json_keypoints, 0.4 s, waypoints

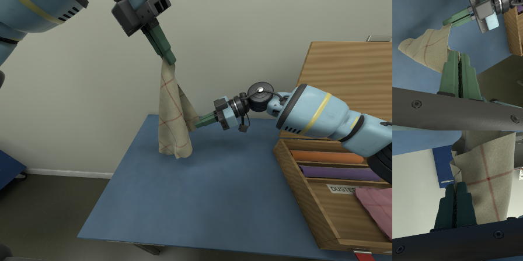R 563 29 163, -10 88 -46, -99 -13 -2, 2. L 541 100 370, 9 -43 -90, -52 -79 33, 2. Base. Head 5 42. Camera 207 7 450, 74 6 -67, 9 -100 0
{"right": {"points": [575.8, -76.9, 217.8, 574.1, 30.4, 162.9, 552.4, 27.5, 162.5]}, "left": {"points": [530.2, 152.2, 477.5, 535.2, 91.6, 373.5, 546.6, 108.8, 366.3]}, "base": [0.0, 0.0, 0.000], "head": [0.086, 0.732]}

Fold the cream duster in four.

{"right": {"points": [563.3, -93.5, 236.3, 563.9, 7.0, 170.0, 544.1, 4.6, 169.1]}, "left": {"points": [524.6, 159.0, 473.8, 533.4, 100.7, 368.8, 538.6, 118.9, 361.1]}, "head": [0.084, 0.732]}
